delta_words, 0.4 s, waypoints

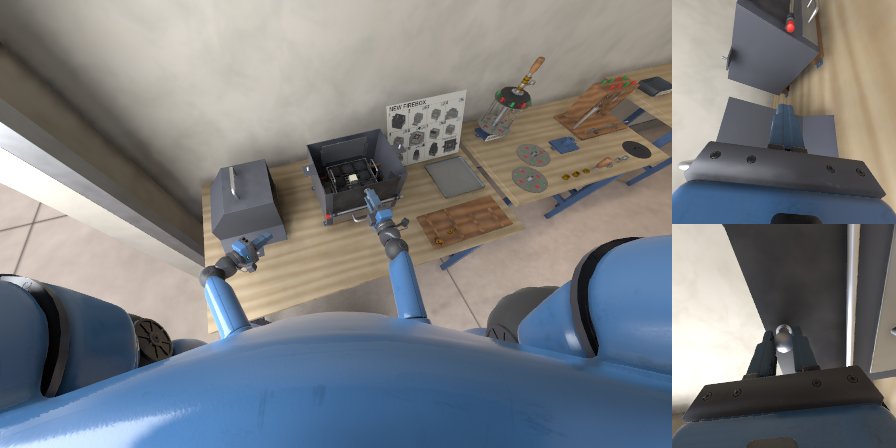R 126 678 485, -32 0 95, -7 100 -3, 25. L -254 754 358, 60 24 76, 5 94 -34, 0. Base. Camera 905, 0 88 48, 100 0 0

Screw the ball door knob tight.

R right 0 tipaway 0 open 15 B500500500
